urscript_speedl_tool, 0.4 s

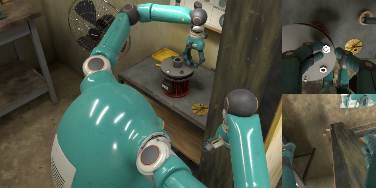R 218 723 508, 0 100 0, -53 0 85, 126, tips 0 -75 146, 12 74 147, -12 74 147. L 221 836 1152, -1 100 0, 66 1 -75, 20, tips 0 19 145, 12 -18 146, -12 -18 147. Base. Camera 1024, -2 66 75, 100 3 0

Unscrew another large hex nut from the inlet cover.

speedl(in_tool([0.000, 0.000, 0.000, 0.00, 0.00, 0.00]), a=5) # right
rq_move(0) # right
set_thumb([0.000, 0.000, 0.000]) # right
set_index([0.000, 0.000, 0.000]) # right
set_middle([0.000, 0.000, 0.000]) # right
speedl(in_tool([-0.008, -0.005, 0.002, 0.00, 0.00, 2.18]), a=5) # left
rq_move(213) # left
set_thumb([0.000, 0.000, 0.000]) # left
set_index([0.000, 0.000, 0.000]) # left
set_middle([0.000, 0.000, 0.000]) # left
set_base([0.000, 0.000, 0.000])
